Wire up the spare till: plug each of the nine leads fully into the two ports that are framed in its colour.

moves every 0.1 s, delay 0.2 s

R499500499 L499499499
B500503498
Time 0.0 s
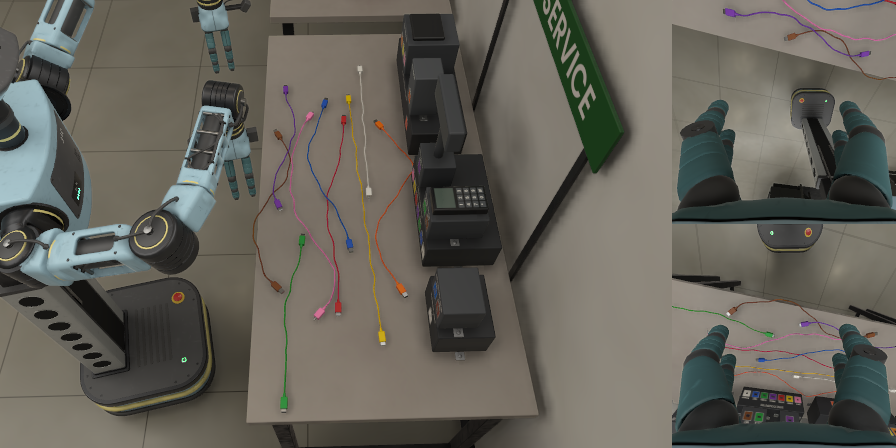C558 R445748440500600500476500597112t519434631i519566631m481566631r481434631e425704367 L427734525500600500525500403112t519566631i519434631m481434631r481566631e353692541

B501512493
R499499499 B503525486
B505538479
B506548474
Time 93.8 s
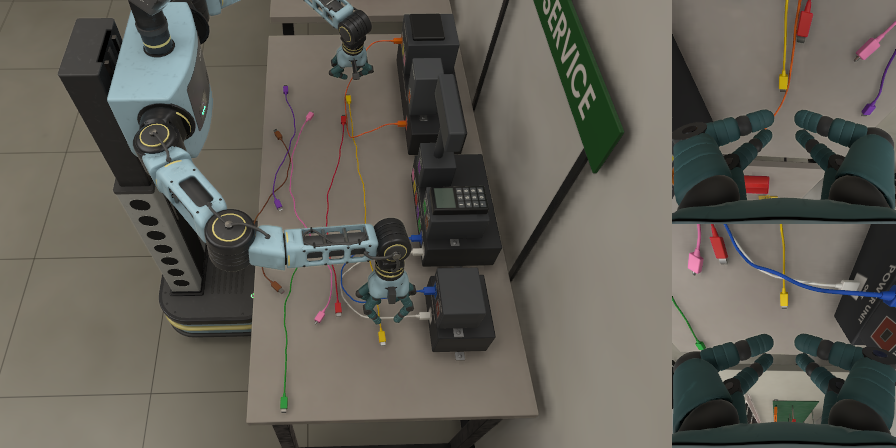C558 R528782368502597474600500509018t519483609i519517609m481521631r481479631e450723379 L510789561497597526401500487017t519517609i519484609m481479631r481521631e456725597

R499550504 L500553491499504500500e508518488
R499555503500499500500 L499552495500503499500e507519488
R499553502 L498543498
R498548501 L498531500
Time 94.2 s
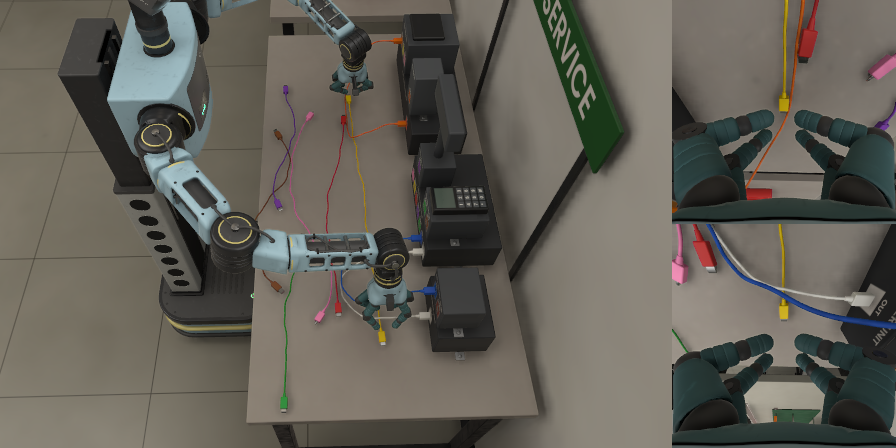C558 R528796369502597474600500508018t519483609i519517609m481521631r481479631e452728381 L511804557497597526400499490017t519517609i519484609m481479631r481521631e458731593

R498536501 L499517500
R498525502 L499507501
R498513508
R497505513e504499503
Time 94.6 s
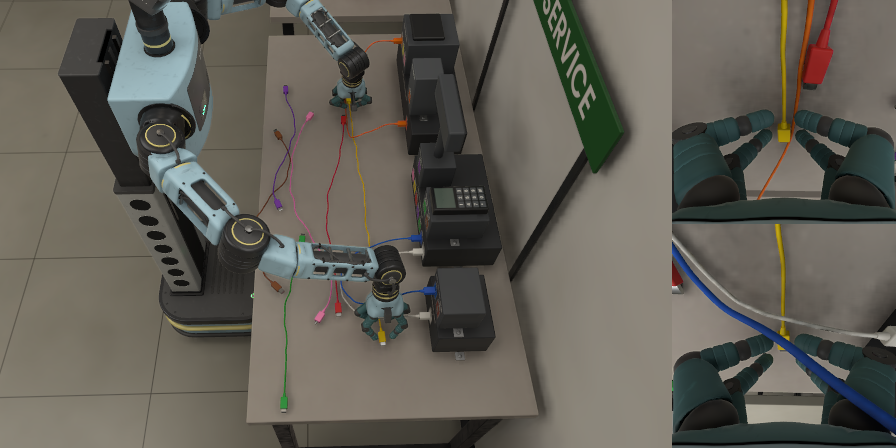C558 R528812369502597474600501509018t519483609i519517609m481521631r481479631e454734384 L511814557498597526400500491017t519517609i519484609m481479631r481521631e459735592

R497501512
hold
hold
R499499501
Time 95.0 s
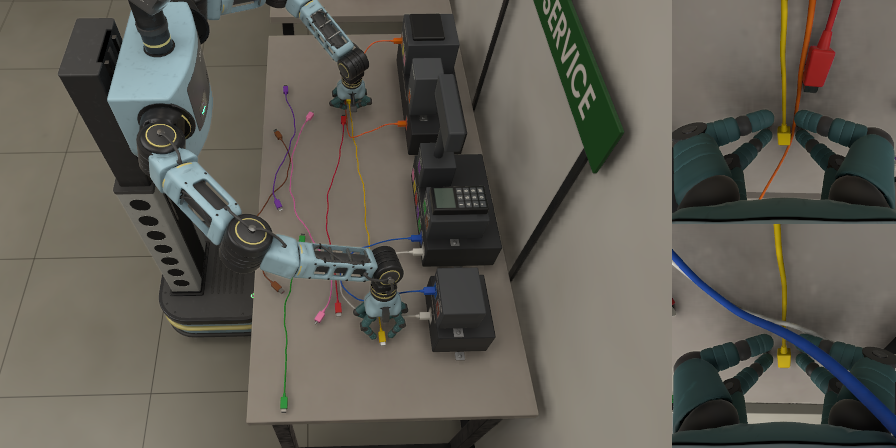C558 R528815372502597474600500509018t519483609i519517609m481521631r481479631e455734384 L511815557498597526400500491017t519517609i519484609m481479631r481521631e459735592

hold
Rm500492500r500508500
Rm500485495r500515495
Rm500485495r500515495
Rm500485494r500515494
Rm500486494r500514494
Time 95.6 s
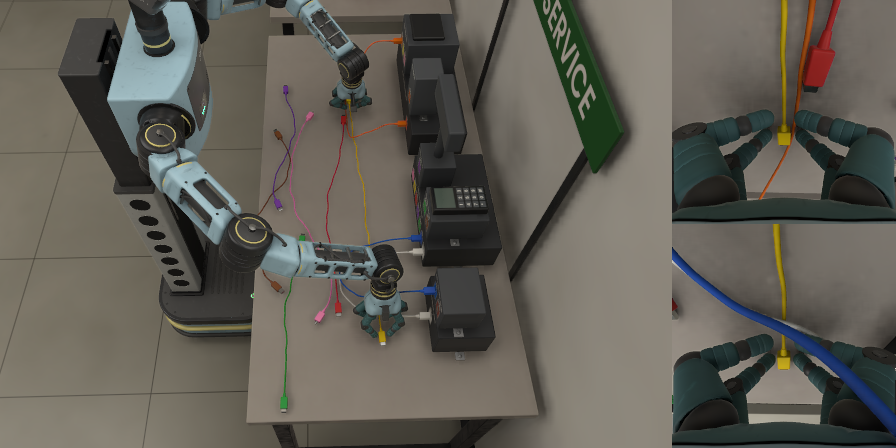C558 R528815373502597474600500509018t519483609i519517609m481515630r481486630e455734384 L511815557498597526400500491017t519517609i519484609m481479631r481521631e458735592

hold
Rm500486494
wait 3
Lm500510499r500491500
Lm500515495r500485495
Lm500515495r500485495
Lm500514494r500486494
Lm500514494r500486494
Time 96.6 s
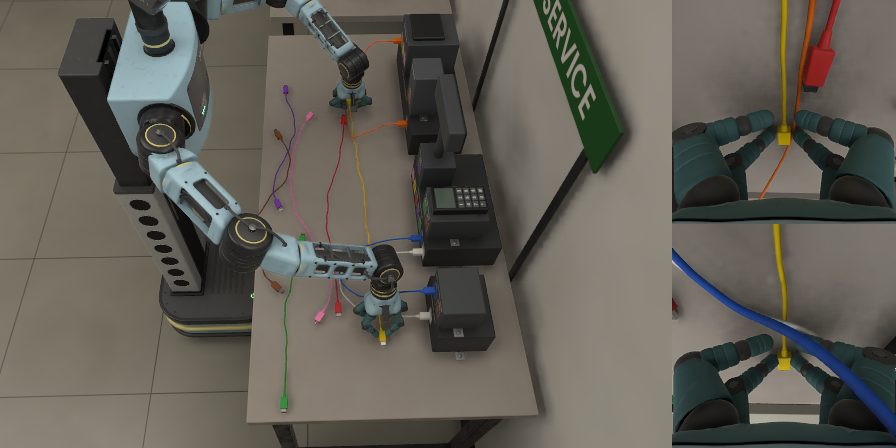C558 R528815373502597474600500509018t519483609i519517609m481514630r481487630e455734384 L511815557498597526400500491017t519517609i519484609m481486630r481514630e458735592

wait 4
R497490501 L499495501
R493481501 L499489501
R478476501 L498481500
R460476501 L496476498500501500500
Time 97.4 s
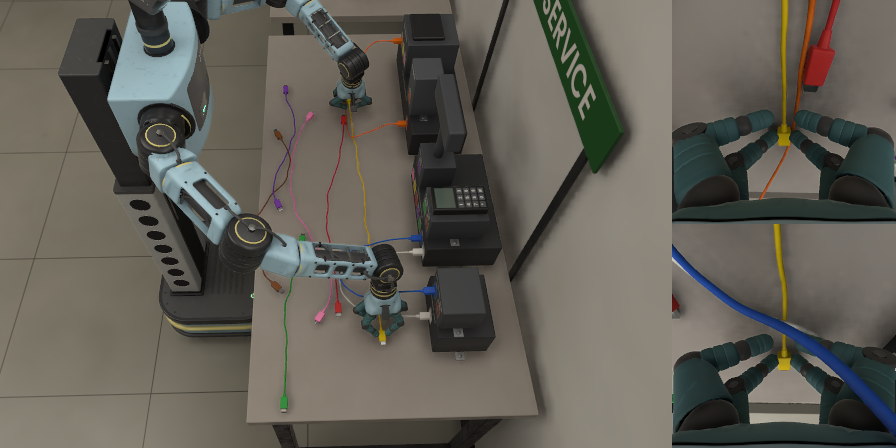C558 R527813373502597474600500509018t519483609i519517609m481514630r481487630e454733383 L511813557498597526400500491017t519517609i519484609m481487630r481514629e458734592

R440481500 L494473496500502500500
R427483500 L492472494500504500500
R420485502500499500500 L493473497500508500500
R420482505500498501500 L496474501500513500500
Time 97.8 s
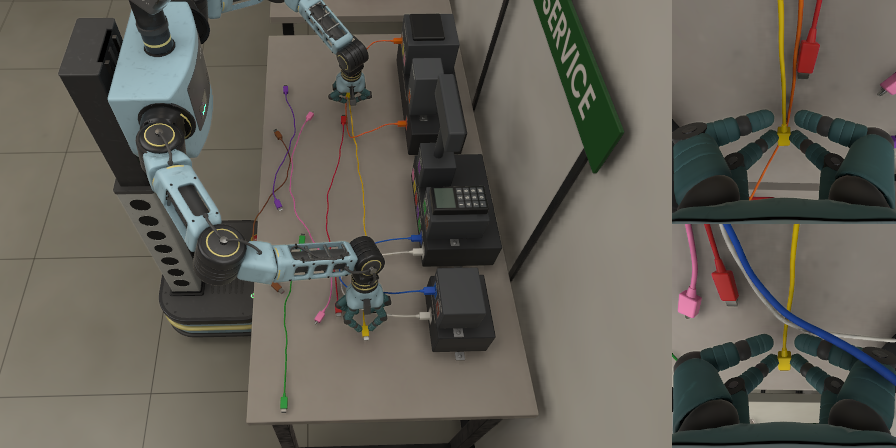C558 R511806373503596474600499510018t519483609i519517609m481514630r481487630e438728371 L509805556499597526400500493017t519517609i519484609m481487630r481514629e457731594

R430472510501494501500 L498476505500518501500
R445461516501490501500 L499476508500522501500
R468449525501485501500 L500476509500524500500e491487511
R490443533500481501500 L501475511500525500500e490485512
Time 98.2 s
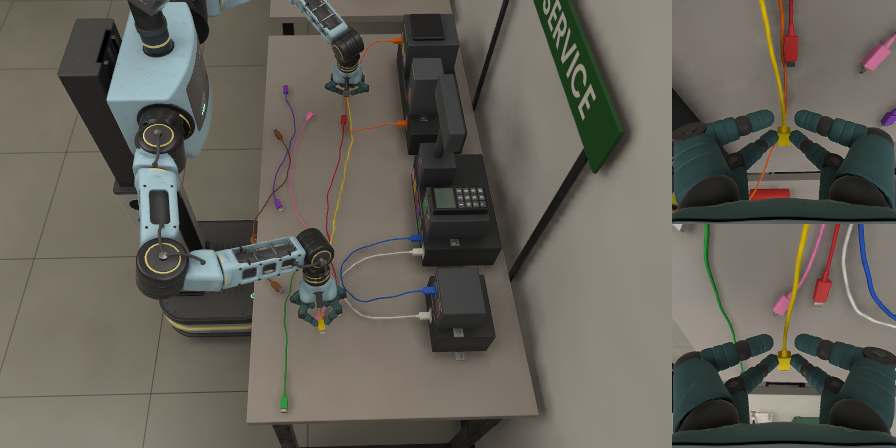C558 R487797375505596474599499516018t519483609i519517609m481514630r481487630e414724365 L509796556503597525401500512017t519517609i519484609m481487630r481514629e455727597

R508446545500478502500 L502475511500525500500
R520455556500476502500 L502476512500525500500
R526470566500475501500 L503476513500525500500
R529482571500474500500e558495512 L504477515500525500500e491496508
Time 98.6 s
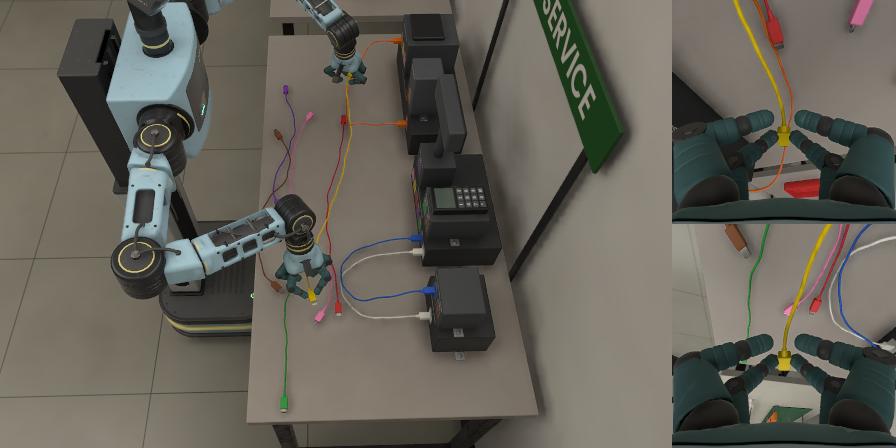C558 R487779389511597476592500539018t519483609i519517609m481514630r481487630e414723365 L509788560511597523409500541017t519517609i519484609m481487630r481514629e451723602

R530491573500474500500e562495517 L505478517500525500500e485492511
R531496574500474500500e563494524 L505479518500525500500e490494507
R531499574500474500500e562495530 L507482520500525500500e486493510
R531499574501474500500 L509484522500525500500
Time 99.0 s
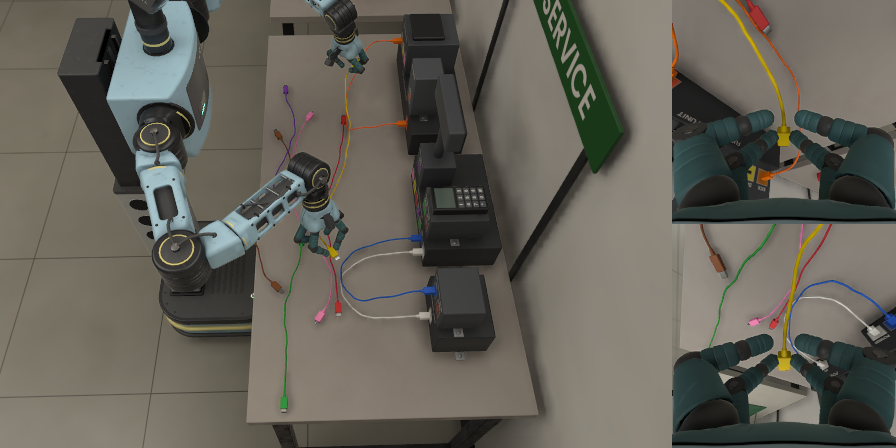C558 R498775413517596480577500564018t519483609i519517609m481514630r481487630e435722370 L512780565517597519425500566017t519517609i519484609m481487630r481514629e446720606

R532499573501475500500 L510489524500525500500
R532500573501475500500 L511493525500525500500
R532504573501474499500 L512497525500525500500
R532509572501474499500 L514501525501525499500
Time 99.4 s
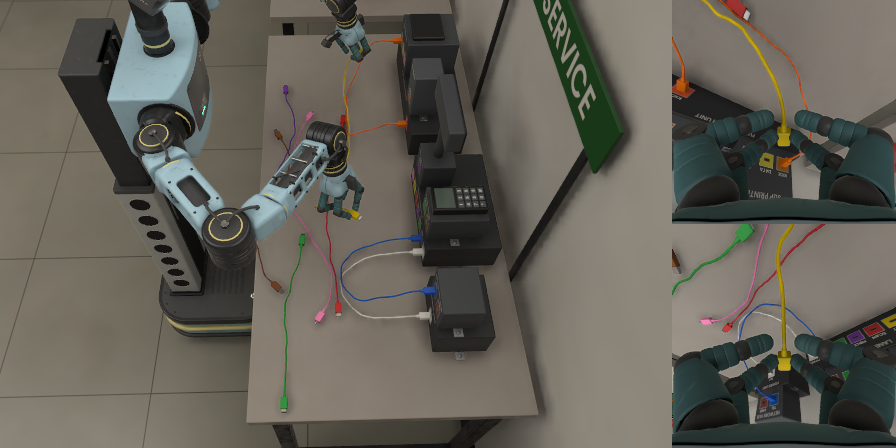C558 R509775438521597485554501584018t519483609i519517609m481514630r481487630e454721383 L515776572521597513448500585017t519517609i519484609m481487630r481514629e441719609

R531522567501474499500 L515504524501525499500
R529535561501474499500e529514547 L515506522500524499500
R525551548501475499500e521519540 L516508518500522500500
R522560536501476499500 L516509514500520500500
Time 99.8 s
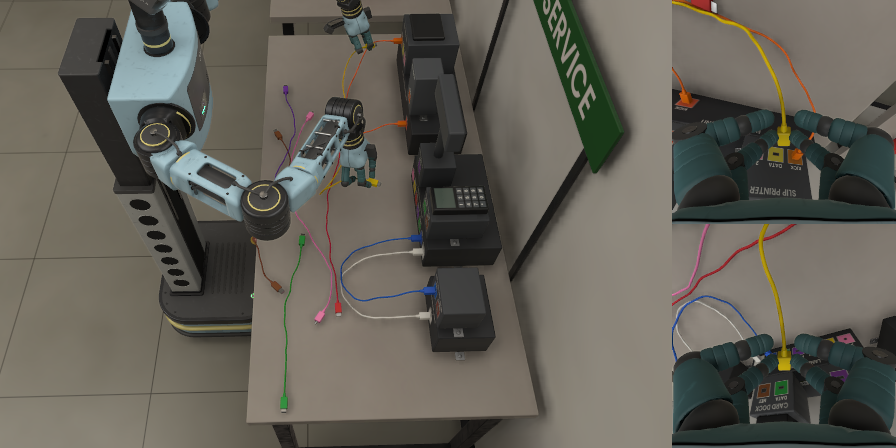C558 R520781462524597492527501596018t519483609i519517609m481514630r481487630e468724400 L521777581525597506475500597017t519517609i519484609m481487630r481514629e438721611

R522561523501480499500 L516512508501515500500
R523552513501484499500 L515513504501510499500
R522539505501490499500 L513512501500506499500
R518526501501494499500 L509509500
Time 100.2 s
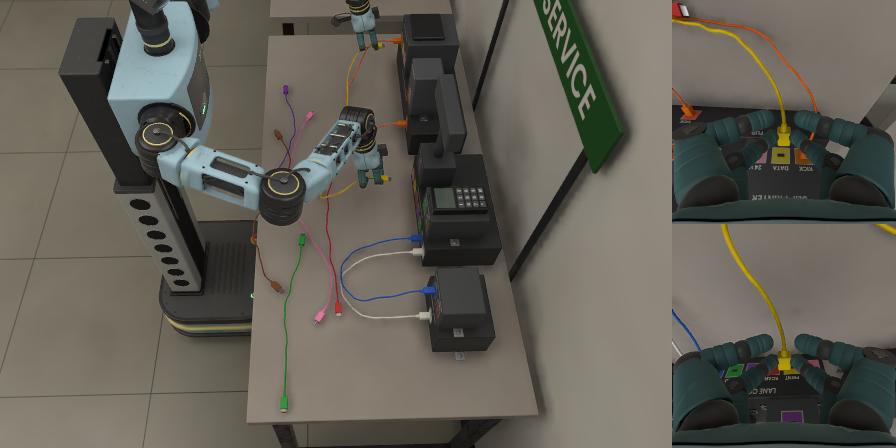C558 R528800472525597498502501600018t519483609i519517609m481514630r481487630e472732410 L527781585525597501494500600017t519517609i519484609m481487630r481514629e440722610

R511514499 L505504500
L501501499
hold
hold
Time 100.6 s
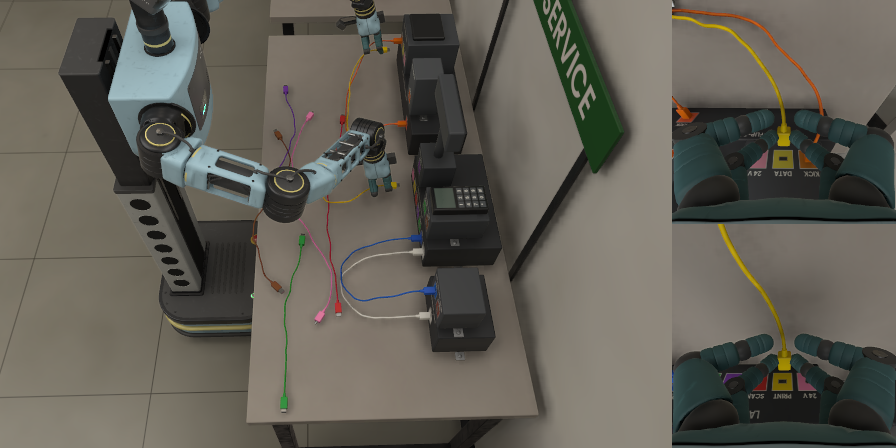C558 R533807473525597500497500600018t519483609i519517609m481514630r481487630e473735414 L530784585525597500497501600017t519517609i519484609m481487630r481514629e442723608

hold
R499500499500500499500
L499499498
hold
hold
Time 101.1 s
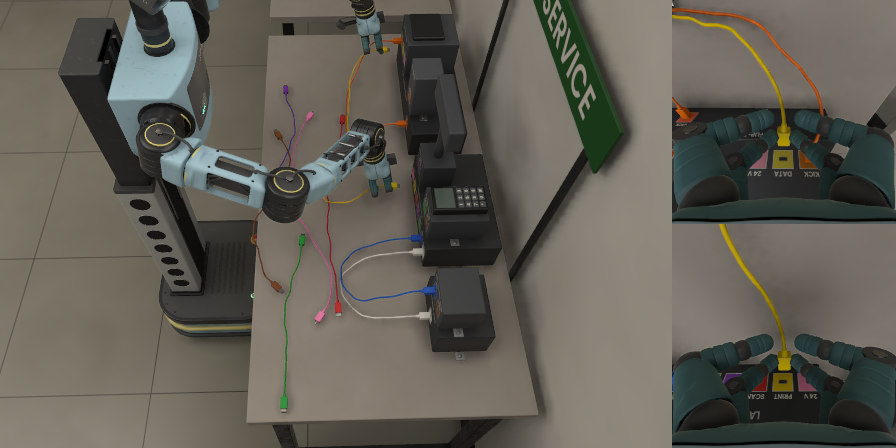C558 R533807473526597501497500600018t519483609i519517609m481514630r481487630e473735414 L529784585526597500497500600017t519517609i519484609m481487630r481514629e442723608

hold
R506499498 L505499498
R512499498501500501500 L513498498500500501500
R519500498 L520498499500500502500
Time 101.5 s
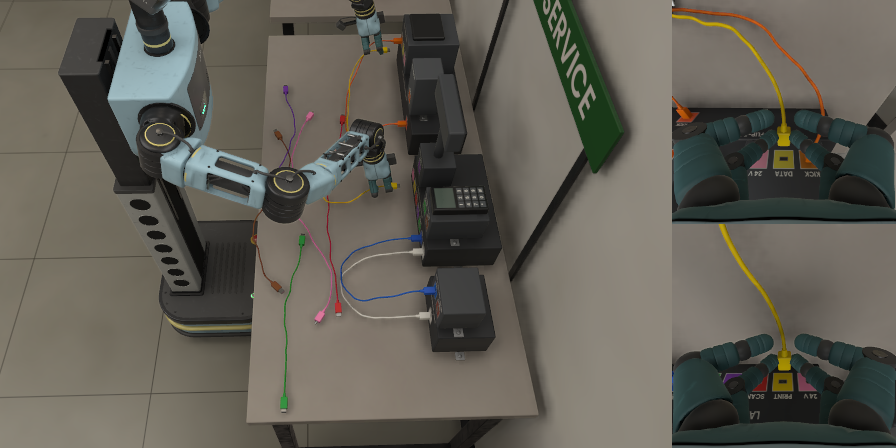C558 R533807473526597500497500600018t519483609i519517609m481514630r481487630e473735414 L530784585526597500497500600017t519517609i519484609m481487630r481514629e443723608

R520500498 L522499499
R518500498 L518499499
R512499499 L513499499
R507499499 L507498499500499500500
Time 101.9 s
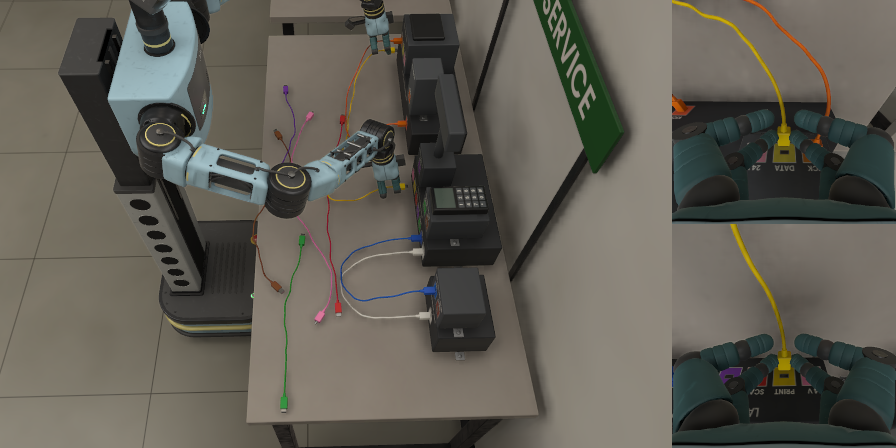C558 R540807472525597501497499600018t519483609i519517609m481514630r481487630e473736417 L536784585523597500497501600017t519517609i519484609m481487630r481514629e448723604

R504499499 L504498499
R504499499 L503499499
R503499499 L503499499
L502499499
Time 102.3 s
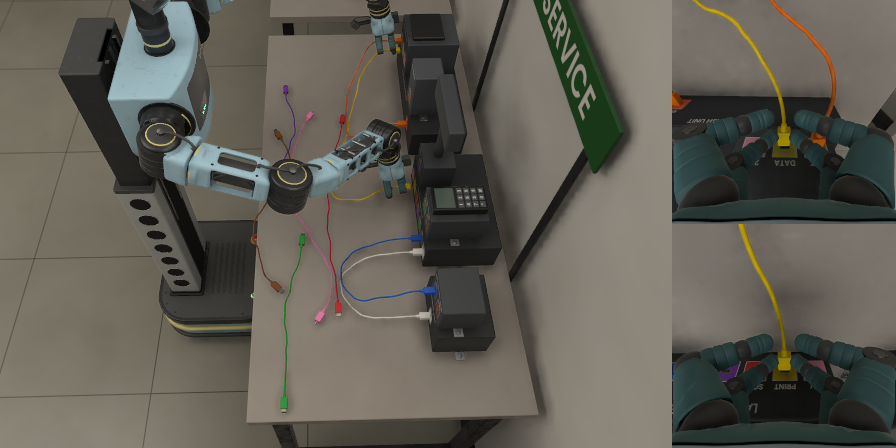C558 R543807472525597501497499600018t519483609i519517609m481514630r481487630e474736420 L539784585523597500496501600017t519517609i519484609m481487630r481514629e452724601

hold
hold
hold
hold
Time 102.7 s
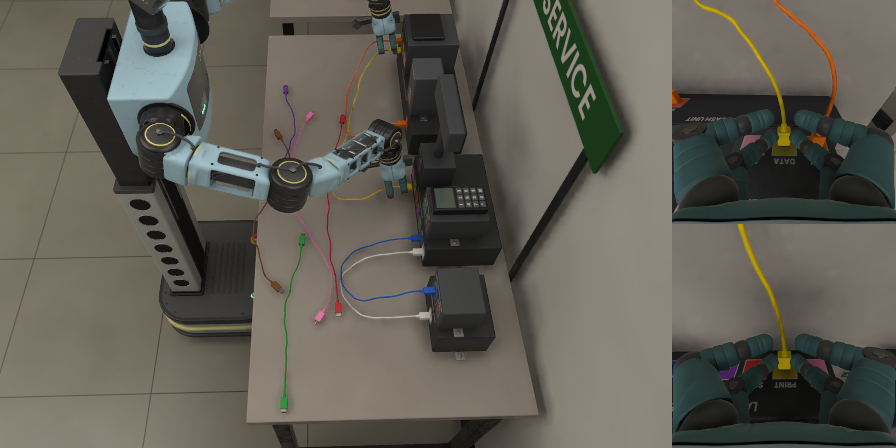C558 R543807472525597501497500600018t519483609i519517609m481514630r481487630e474736421 L540784585523597500496501600017t519517609i519484609m481487630r481514629e452724601

hold
R500500498
hold
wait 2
R501500498 L502500499
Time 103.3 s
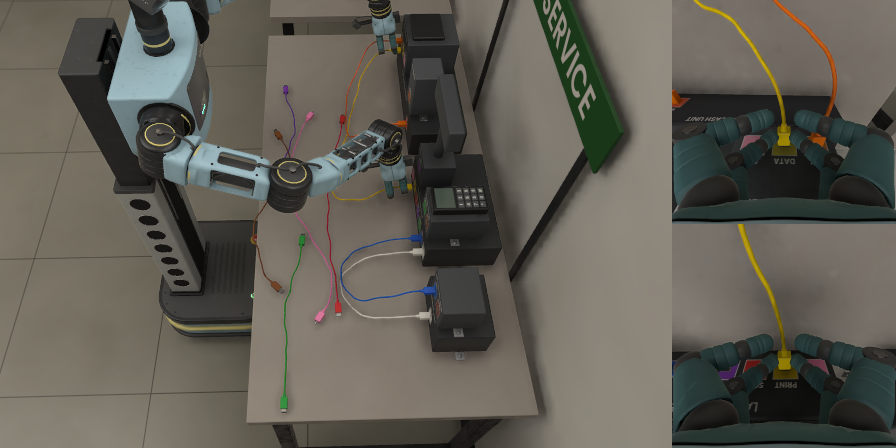C558 R543807472525597501497500600018t519483609i519517609m481514630r481487630e474737421 L540784585523597500496501600017t519517609i519484609m481487630r481514629e452724601

R503500498 L503500499
R504501499 L504500499
R505501499 L505501499
R505502499 L506501499e506498494
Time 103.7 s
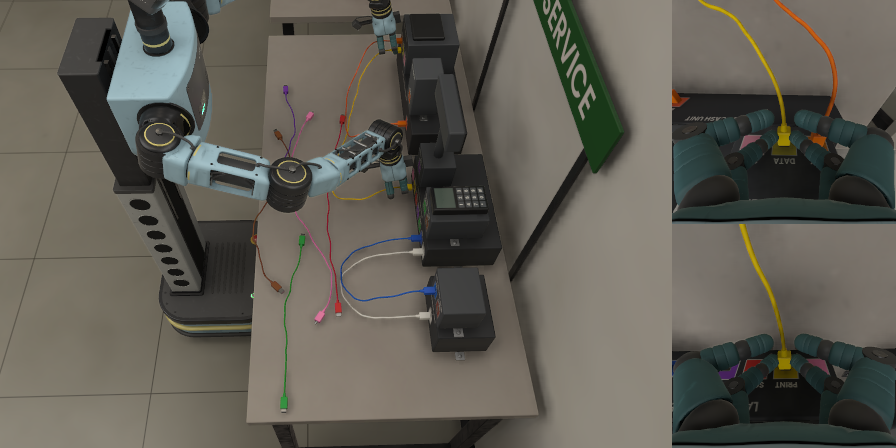C558 R544807472525597501497500600018t519483609i519517609m481514630r481487630e474737422 L540784585523597500496501600017t519517609i519484609m481487629r481514629e453724600

R505502498 L506502499
R506502498500500500500 L506501499
R506502498 L506502499
R507502498 L507502499
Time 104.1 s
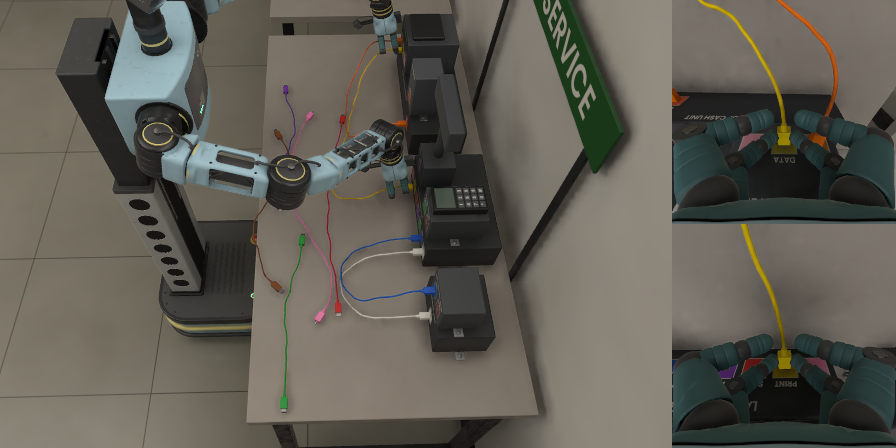C558 R544807472525597501497500600018t519483609i519517609m481514630r481487630e474737423 L541784585523597500496501600017t519517609i519484609m481487629r481513629e454723599

R507503498 L507502499
R507503498 L506502499
R507503498 L506501499
hold
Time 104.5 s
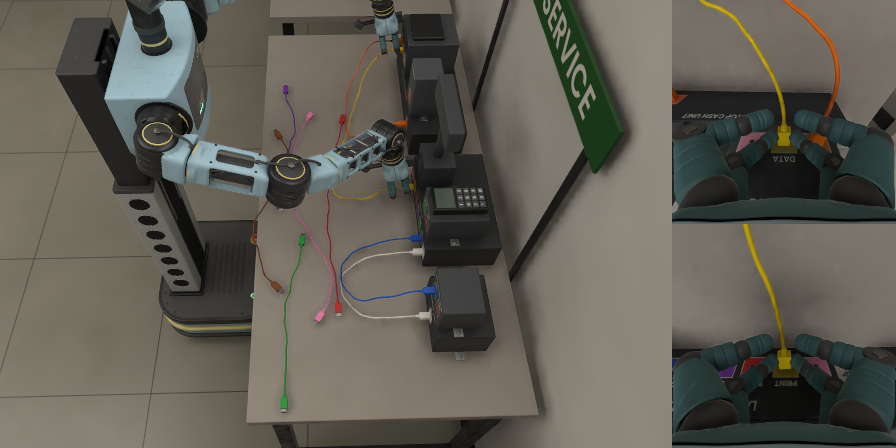C558 R545808472525597501496500600018t519483609i519517609m481514630r481487630e474737424 L542784585523597500496501600017t519517609i519484609m481487629r481513629e455724598

hold
hold
R506503499
R507504500
R507504501
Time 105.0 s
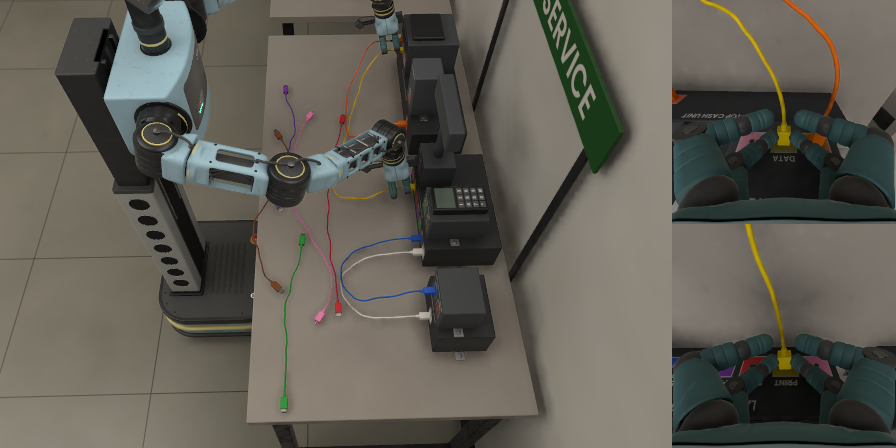C558 R546808472525597501496500600018t519483609i519517609m481514630r481487630e474737425 L542784585523597500496501600017t519517609i519484609m481487629r481513629e455724597

hold
hold
hold
R502501498 L502500498
R499500497 L498499498
